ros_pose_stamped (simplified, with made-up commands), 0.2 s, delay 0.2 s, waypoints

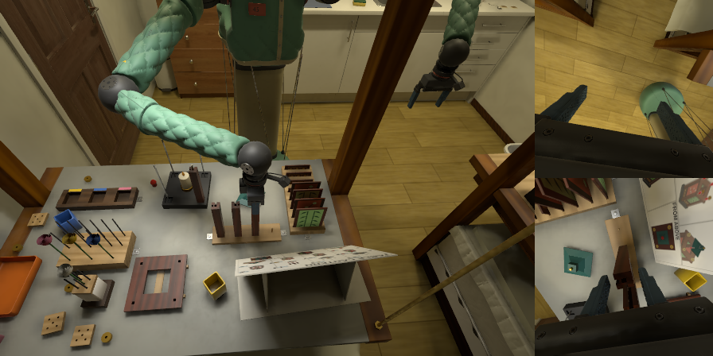R 832 -114 205, 0 0 -100, 100 -5 0, 46. L 479 599 283, 0 0 -100, 0 -100 0, 110. Base. Camera 1317 -161 937, -62 10 -78, 13 99 3
right_pose: {position: {x: 0.8317, y: -0.1139, z: 0.2051}, orientation: {x: 0.726, y: 0.688, z: 0.001, w: 0.001}}
right_gripper: {position: 0.0456}
left_pose: {position: {x: 0.4790, y: 0.5987, z: 0.2830}, orientation: {x: 1.000, y: 0.000, z: 0.000, w: 0.000}}
left_gripper: {position: 0.1100}
base: {forward: 0.0000, left: 0.0000, turn_left: 0.000}

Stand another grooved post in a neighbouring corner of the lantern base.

right_pose: {position: {x: 0.8309, y: -0.1151, z: 0.1867}, orientation: {x: 0.726, y: 0.688, z: 0.001, w: 0.001}}
left_pose: {position: {x: 0.4782, y: 0.5985, z: 0.2838}, orientation: {x: 1.000, y: 0.000, z: -0.001, w: 0.000}}
base: {forward: 0.0000, left: 0.0003, turn_left: 0.000}
